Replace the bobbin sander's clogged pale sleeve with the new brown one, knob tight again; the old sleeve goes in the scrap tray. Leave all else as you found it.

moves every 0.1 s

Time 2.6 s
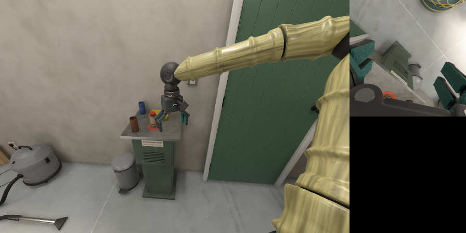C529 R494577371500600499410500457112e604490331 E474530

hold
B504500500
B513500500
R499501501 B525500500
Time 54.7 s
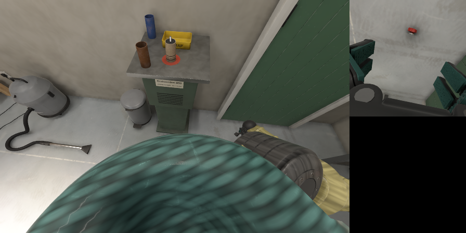C560 R641751343524597495516501599112e657633247 E477560

R500519500e500520500
R500519500e500520500
R500519500e500520500
R500520500e500521500
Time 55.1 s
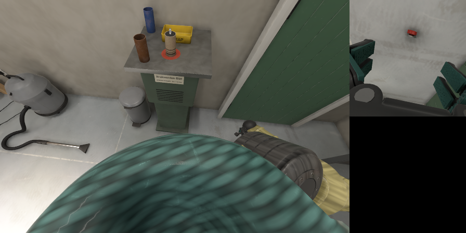C560 R641751343524597495516501599112e657633247 E477560

R499520500e500521500
R499519500e500520500
R500518500e500519500
R500518500e500519500
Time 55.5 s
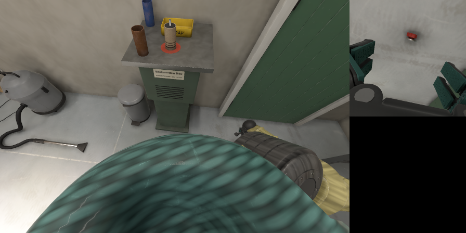C560 R641751343524597495516501599112e657633247 E477560

R500520500e500520500
R500520500e500521500
R500520500e500521500
R500520500e500521500
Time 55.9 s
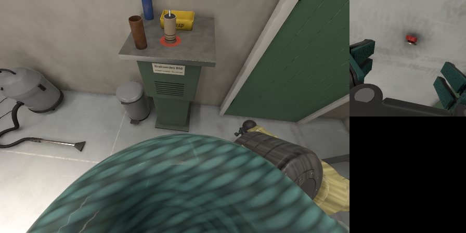C560 R641751343524597495516501599112e657633247 E477560

R500521500e500521500
R500520500e500520500
R500518500e500519500
R500519500e500519500
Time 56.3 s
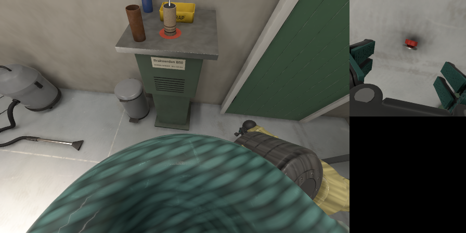C560 R641751343524597495516501599112e657634247 E477560

R500519500e500520500
R500519500e500520500
R500519500e500519500
R500518500e500519500
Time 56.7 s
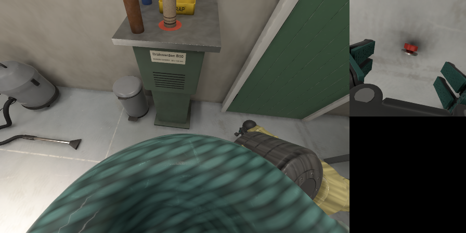C560 R641751343524597495516501599112e657634247 E477560

R500516500e501518499
R499512500e502516498
R499507500e501510499
hold
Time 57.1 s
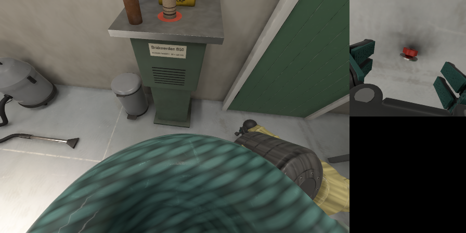C560 R641749343524597496516501599112e657633246 E477560

hold
hold
hold
hold
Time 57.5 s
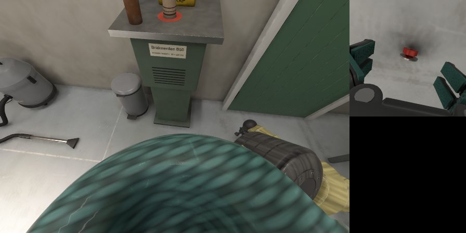C560 R641749343524597495516501599112e657633246 E477560

R502512501500500500460
R504525503501499500460
R505532505501499499462e499506518
R505532505e499505522
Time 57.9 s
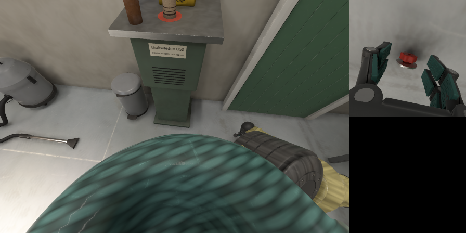C560 R643759345525597496516500599069e656635250 E477560

R506528504e496509515
R505523501e493512505
R504517500e494510502
R503514500e494508502
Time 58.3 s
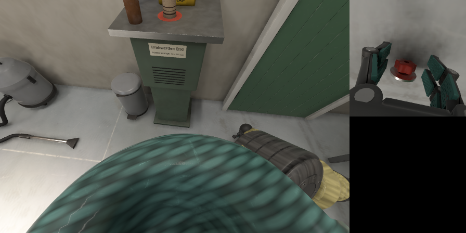C560 R645769345524597496516500599069e654639255 E477560

R503513499e494508501
R502512499
R501507500
R501502500
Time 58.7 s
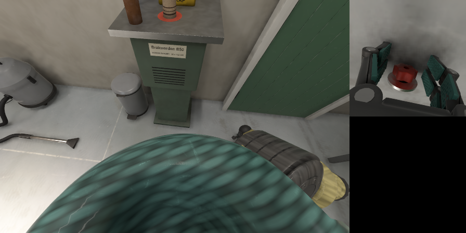C560 R646773345524597496516500599069e652642256 E477560

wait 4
R501499500
hold
hold
hold
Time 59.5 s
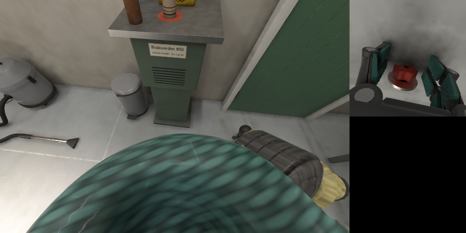C560 R646773345524597497516500599069e652642256 E477560

R500500500500500500460
R500499500500500500460
R500499500500500500460
R501501501500500500460
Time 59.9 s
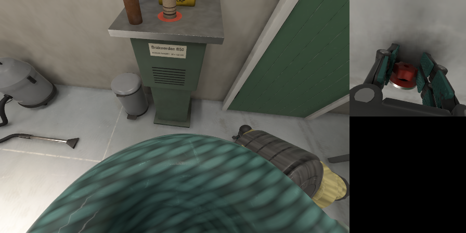C560 R646773345524597496516500599043e652642256 E477560

R500502500500500500490
R500502500500500500490
R500497500500500500490
R500488500
R500476500e510485495
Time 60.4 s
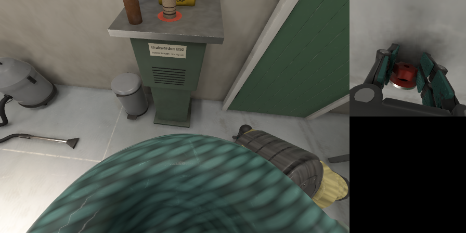C560 R646771345524597496516500599042e653640256 E477560

R498466501e512480493
R497460501500500500500e514476494
R497456502e516473495
R497461501e514476496
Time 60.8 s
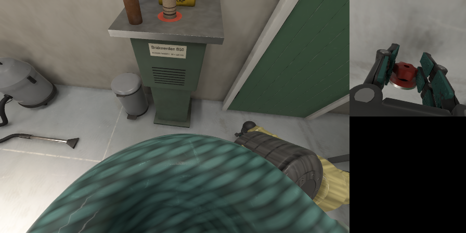C560 R645755345524597497516499599042e659630253 E477560

R498469501e510481497
R499481500
R499492500
hold
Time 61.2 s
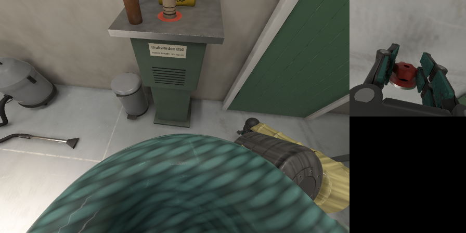C560 R644746346524597496516500599042e662625252 E477560

hold
hold
R500498500
R500495500e500496499
R500491500e500492499
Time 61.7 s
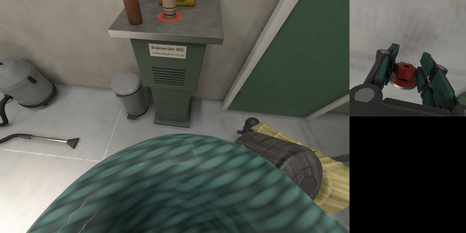C560 R644745346524597496516500599042e662625252 E477560

R500487500e500487500
R500483500e500483500
R500478500e500479500
R500475500e501476499
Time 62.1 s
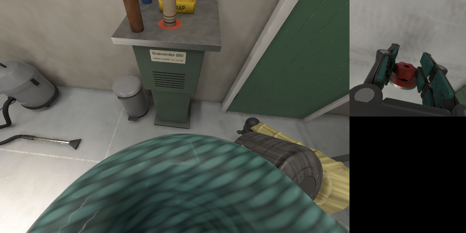C560 R644745346524597496516500599042e662626252 E477560

R500473500e502475500
R500476500e501477500
R500478500e500478500
R500477500e500477500
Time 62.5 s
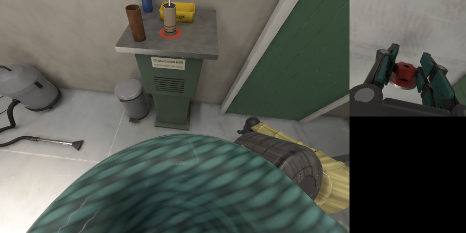C560 R644744346524597496516500599042e662625252 E477560

R500476500e501477500
R500478499e501479500
R500480499e500481499
R500481500e499481500
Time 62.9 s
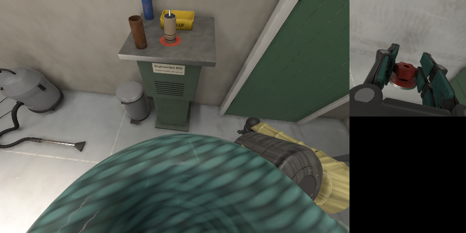C560 R644744346524597496516500599042e663625252 E477560

R500479501e500479501
R500479500e500479500
R500478500e500478499
R500476500e500477500
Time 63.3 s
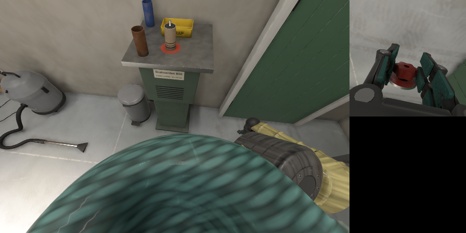C560 R644744346524597496516500599042e662625252 E477560

R500476500e500477500
R500477500e500477500
R500477500e500478500
R499477500e500478500
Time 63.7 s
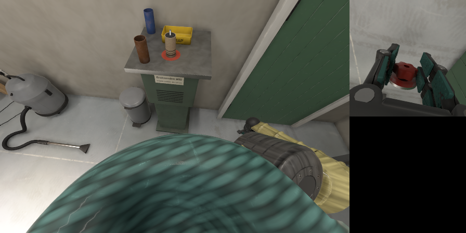C560 R644744346524597496516500599042e662625252 E477560

R499478499e500478500
R500478500e500478500
R500477500e500478500
R500478500e500478500
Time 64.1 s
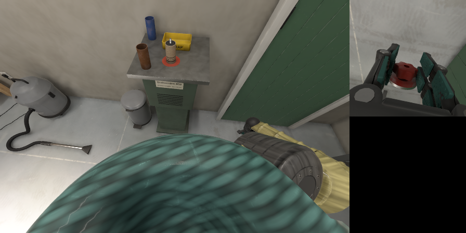C560 R644744346524597496516500599042e662625252 E477560

R500478500e500478500
R500478500e500478500
R500478500e500479500
R500480500e499480500
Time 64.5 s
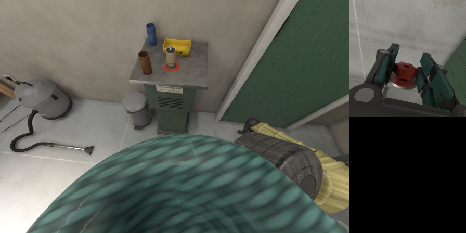C560 R644744346524597496516500599042e662625252 E477560

R499484500e498483500
R499489500e499488500
R499493500e500493500
R500496500
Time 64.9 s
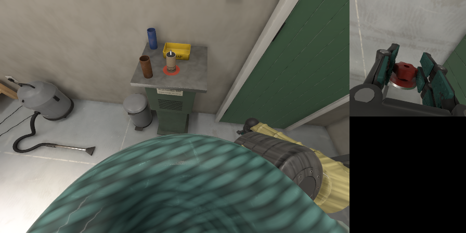C560 R644746346524597496516500599042e662625252 E477560

hold
hold
hold
R496492501501500506500
R492483503502500513500
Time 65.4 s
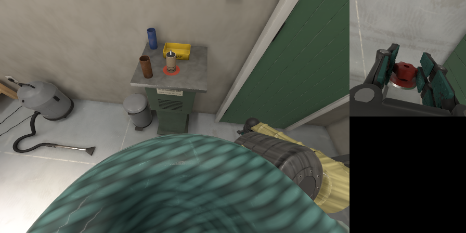C560 R644745346521598497516500599042e662624251 E477560

R486470506502500516500e505486486
R481459509502500515500e505486485
R478451510502500515500e505485485
R478449510502500515500e504487486
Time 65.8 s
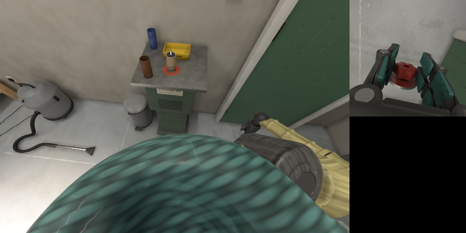C560 R636729349499600500516500599042e665618245 E477560

R477449510502500516500e502490487
R476449511502500516500e500495488
R477449511502500516500e499498489
R477448511502500516500e499500491
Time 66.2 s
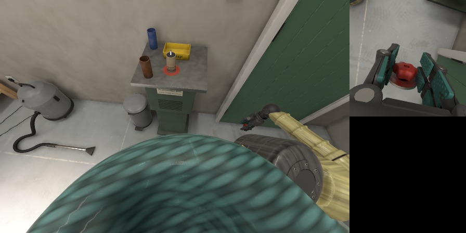C560 R627707354476597504516500599042e665615240 E477560

R477448510502500515500e498502493
R476449510502499515500e497505495
R476449511502499516500
R477448511502500517500
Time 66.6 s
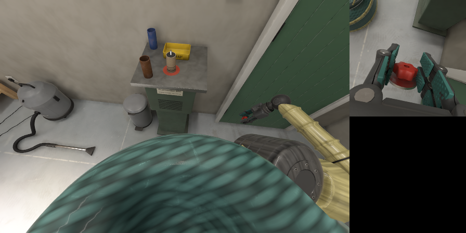C560 R617685359456589507515500599042e664616238 E477560

R477447511502500516500
R476447511503500516500e495512503
R476448511503500516500e495514505
R477448511502500516500e496513507
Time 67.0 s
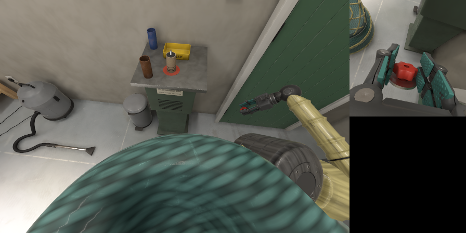C560 R607663363437577511516499599042e662620239 E477560

R477448510502499516500
R477448510502499516500
R476448511502500516500
R476448511503500516500
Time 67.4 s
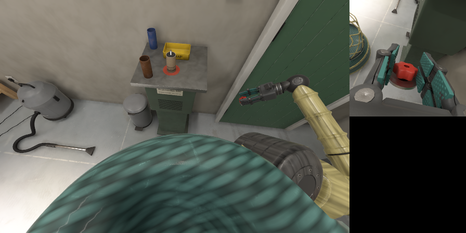C560 R598641368421560512516500599042e661624243 E477560

R475449511503500516500
R474451512502500516500
R470454513502500516500
R467457513503500517500
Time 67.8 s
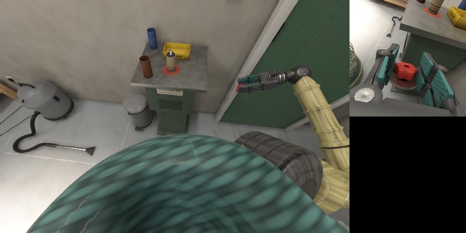C560 R586620373410541514516500599042e660629251 E477560

R464462514503500517500
R461467515503500516500
R458474516502500516500
R455479516502500516500
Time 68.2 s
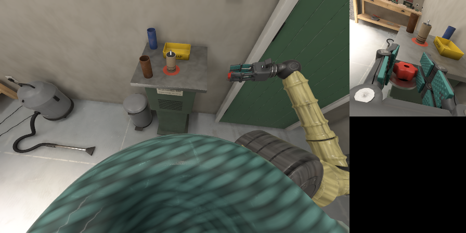C560 R570606380403518515515500599042e657635262 E477560

R455485515503501516500
R455490515503501515500
R455495515501501510500
R455499515
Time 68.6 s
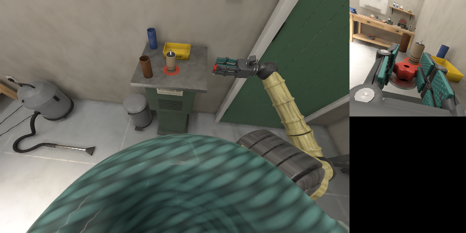C560 R551602386401498515515500599042e650644273 E477560

R455503515
R458507514
R466515511
R475522507
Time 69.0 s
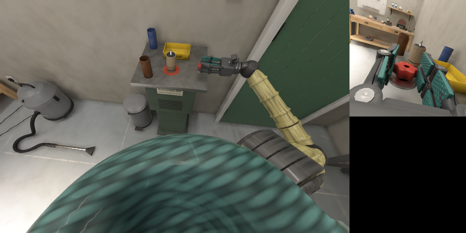C560 R534605392401498515515500599042e649643285 E477560

R486525504
R494524501
R499515500
hold
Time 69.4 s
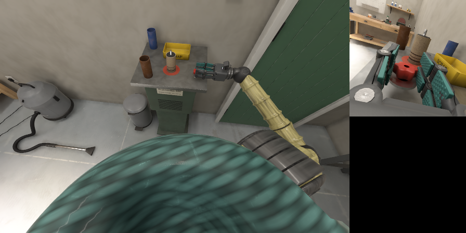C560 R530614393401498516516500599042e646647284 E477560

hold
hold
hold
R499505500e501499499
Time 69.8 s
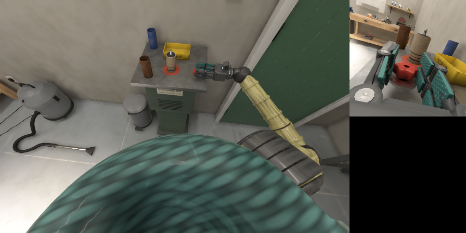C560 R530614393401498516516500599042e646647284 E477560

R499510500e503496498
R500510499e504494498
R500508499e505493499
R499507499e503496500
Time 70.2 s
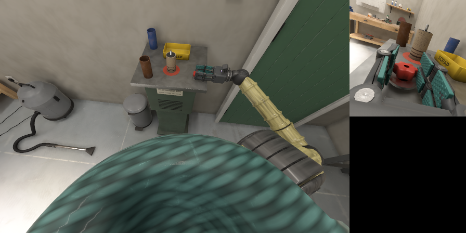C560 R530619393401498516516500599042e647645283 E477560

R499505500e501500500
Re500501500
hold
hold
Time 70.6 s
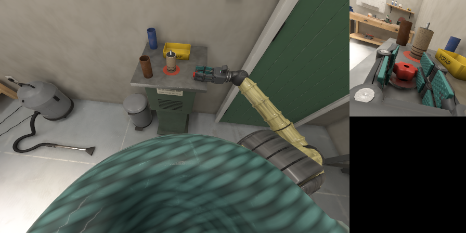C560 R530620393401498516516500599042e648645283 E477560

R500501500501500500534
hold
R500500500500500499500
hold
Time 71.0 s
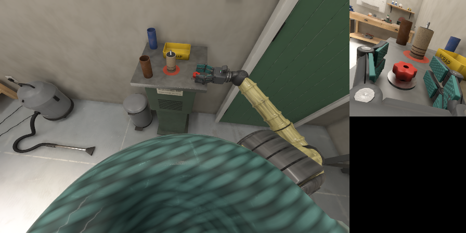C560 R530620393401498516516500599077e647645283 E477560

hold
hold
R499497500
R499491500
R499482499500500499500
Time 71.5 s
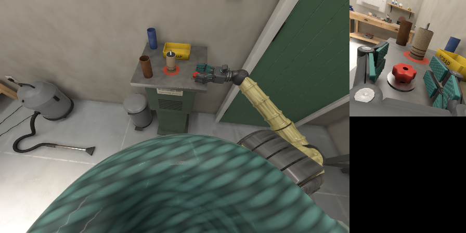C560 R530618394401498516516500599077e648644284 E477560

R500474499499500497500
R500468499499500493500
R500463500499500489500
R499460500498500487500
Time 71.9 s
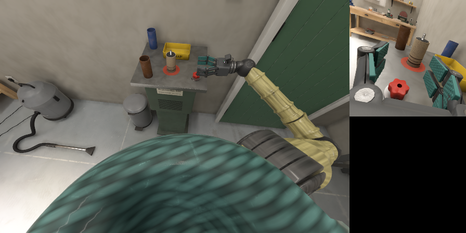C560 R531605393402508516516500599077e656629290 E477560

R499460499498500487500e524434523
R499464499498500488500e517444520
R499472500499500491500e510461515
R499482500499500494500
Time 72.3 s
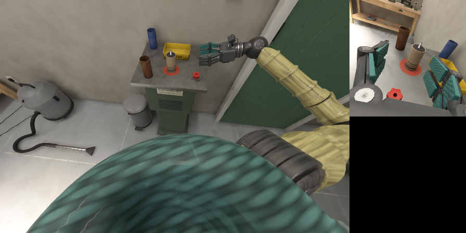C560 R531591394405526515516500599077e664606299 E477560

hold
R500498499
hold
hold
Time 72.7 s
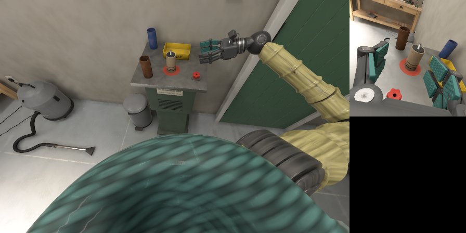C560 R531589393405528515516500599077e665603300 E477560

hold
R499500500501499499500
R499500501502499498500
R500500501503499497500
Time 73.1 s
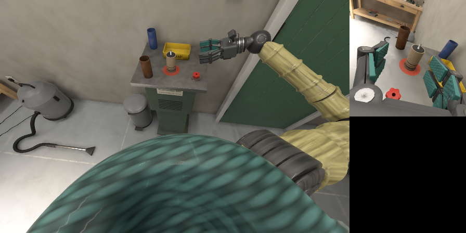C560 R530589394406529515515498599077e665603300 E477560

R500500502504498496500e502489504
R500501502506497495500
R500501503507496493500e502482508
R500501504508495492500
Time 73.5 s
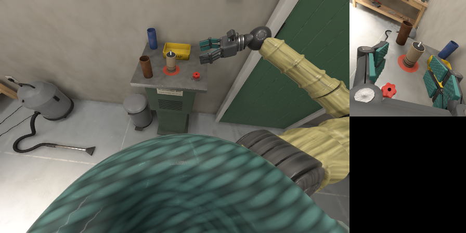C560 R531589395408536513509488599077e665597303 E477560

R500500505509494492500e501475512
R499500505509494491500e501474512
R499500505510493489500e500473514
R499500506512492488500e499471515
